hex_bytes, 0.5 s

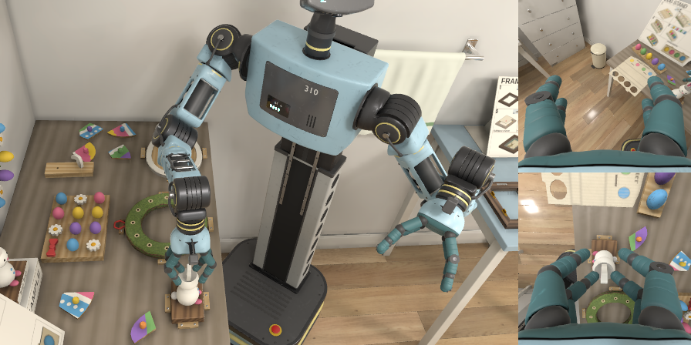R -44 928 629, 3 98 -20, -98 -1 -18, 37, tips 18 -27 131, 19 26 131, -19 17 129, -19 -16 129. L 381 709 534, -47 57 -67, -82 -1 57, 112, tips 19 66 131, 19 -66 131, -19 -66 131, -19 66 131. Base. Camera 1110, 8 69 72, 99 -12 0

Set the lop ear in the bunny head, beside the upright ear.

6AB9293AE8BF8C0631AE180080080080080080080082680F8007CC80F800800800800800800000800800800800800800800800800800800800800800800
